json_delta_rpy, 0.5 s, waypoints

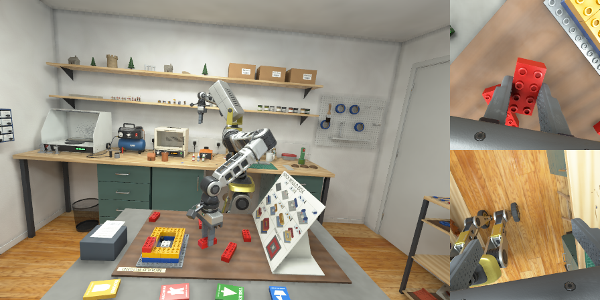R 297 -358 1283, 0 0 -100, 0 -100 0, 110. L 143 636 910, 0 0 -100, 58 -81 0, 30. Base. Camera 118 1319 1379, -2 -98 -18, -100 1 7

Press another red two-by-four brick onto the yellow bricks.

{"right": {"position": {"x": -0.1, "y": 0.0, "z": 0.0}}, "left": {"position": {"x": 128.1, "y": 21.0, "z": 19.0}, "rotation": {"roll": -0.1, "pitch": -0.3, "yaw": -22.4}, "grip": 0.00}}
